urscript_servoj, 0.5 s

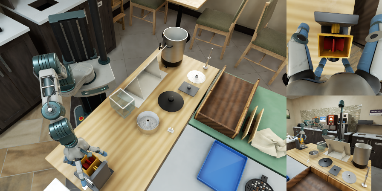R joints 42 -40 27 90 -10 52 102, 650 -89 941, 17 10 -98, -9 -99 -12, 133, tips 0 -100 154, 121 0 140, 0 52 158, -52 0 157. Torso joints 570. Base. Camera 1052 59 1862, -58 22 -78, 34 94 1
servoj([0.7329, -0.6915, 0.4797, 1.5751, -0.1777, 0.9103, 1.7787])
rq_move(44)
set_thumb([0.000, -0.100, 0.154])
set_index([0.121, 0.000, 0.140])
set_middle([0.000, 0.052, 0.158])
set_ring([-0.052, 0.000, 0.157])
set_torso([0.570])
set_base([0.000, 0.000, 0.0000])

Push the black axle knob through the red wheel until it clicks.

servoj([0.8853, -0.7612, 0.3990, 1.7401, -0.3306, 0.6885, 1.4988])
set_thumb([0.000, -0.101, 0.154])
set_base([0.000, 0.000, -0.0002])
